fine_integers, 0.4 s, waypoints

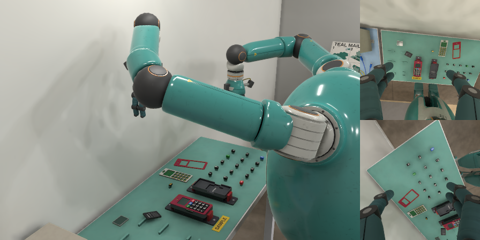R 377 -249 997, 1 2 -100, -88 47 0, 108, tips 0 -63 146, 12 62 147, -12 62 147. L 492 119 1146, 1 0 -100, 3 -100 0, 108, tips 0 64 146, 12 -62 147, -12 -62 147. Base. Camera -147 1015 1555, 48 -79 -39, -86 -51 -2
37722,-24898,99650,-16031,26859,171,10769,0,-6321,14572,1152,6158,14690,-1152,6157,14690,49241,11936,114584,31372,532,114,10849,0,6350,14582,1151,-6209,14694,-1152,-6209,14694,0,0,0

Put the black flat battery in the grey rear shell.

37713,-24874,99615,-16038,26861,176,8090,0,-5304,14541,1152,4341,14544,-1151,4341,14544,48552,13144,110355,31299,3057,588,8241,0,5328,14602,1152,-4447,14696,-1151,-4447,14696,2,1,0
